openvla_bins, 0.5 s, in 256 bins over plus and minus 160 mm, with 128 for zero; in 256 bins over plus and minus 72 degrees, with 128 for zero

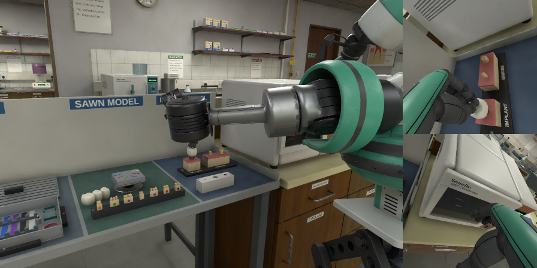R 457 -144 924, -2 97 24, -14 -24 96, 96, tips 15 -12 123, 21 106 124, 4 106 125, -13 107 122, -28 104 102. L -36 42 1039, 0 97 25, -51 22 -84, 0, tips 14 -45 123, 23 -49 125, 4 -46 123, -10 -43 56, -22 -42 51. Base. Camera 411, 2 -97 -24

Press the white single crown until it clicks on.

128 128 128 128 128 128 255 128 128 128 128 128 128 128 128 128 128 128 128 128 128 128 118 109 114 128 119 125 103 126 165 136 131 100 131 129 101 132 128 130 135 128 130 134 128 128 128
